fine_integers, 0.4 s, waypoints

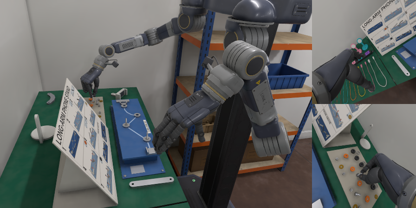R 552 -262 98, 0 0 -100, 83 56 0, 0, tips 15 35 125, 17 52 126, 7 44 69, -10 41 61, -21 40 55. L 338 398 279, 0 0 -100, -100 0 0, 96, tips 15 12 123, 21 -106 124, 4 -106 125, -13 -107 122, -28 -104 102. Base. Camera 528 809 613, -25 -85 -47, -97 25 6
55188,-26206,9831,14766,27713,26,0,1487,3548,12498,1656,5160,12553,664,4382,6880,-954,4101,6095,-2114,4022,5540,33750,39763,27911,22242,-22187,-58,9600,1507,1200,12308,2108,-10568,12423,401,-10622,12529,-1253,-10689,12155,-2814,-10439,10221,0,0,0

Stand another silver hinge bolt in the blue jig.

47020,-20239,14938,10838,29496,9,0,1512,4280,12320,1691,4943,12452,662,4380,6900,-963,4070,6091,-2085,4027,5550,33735,39784,27914,22239,-22184,-57,9600,1507,1200,12308,2108,-10568,12423,401,-10622,12529,-1253,-10689,12155,-2814,-10439,10221,-1,16,-1
